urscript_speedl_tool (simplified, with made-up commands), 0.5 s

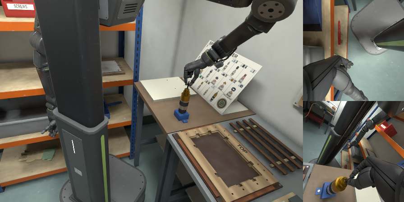R 202 384 752, -3 100 -1, -98 -2 19, 0, tips 12 31 105, 13 48 106, 5 38 54, -8 35 48, -18 35 44. L -480 750 744, -36 58 -73, -12 -81 -58, 81, tips 13 10 103, 18 -89 104, 3 -90 105, -11 -90 102, -24 -88 86. Base. Camera 1375, 5 55 83, 100 -9 0

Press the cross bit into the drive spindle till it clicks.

right: speedl(in_tool([0.000, 0.000, 0.000, 0.00, 0.00, 0.00]), a=5)
right: rq_move(222)
right: set_thumb([0.000, -0.015, -0.002])
right: set_index([-0.002, 0.016, -0.002])
right: set_middle([0.000, -0.004, 0.009])
right: set_ring([0.000, -0.002, 0.007])
right: set_little([0.000, -0.002, 0.006])
left: speedl(in_tool([0.000, 0.000, 0.000, 0.00, 0.00, 0.00]), a=5)
left: rq_move(0)
left: set_thumb([0.000, 0.000, 0.000])
left: set_index([0.000, 0.000, 0.000])
left: set_middle([0.000, 0.000, 0.000])
left: set_ring([0.000, 0.000, 0.000])
left: set_little([0.000, 0.000, 0.000])
set_base([0.000, 0.000, 0.000])
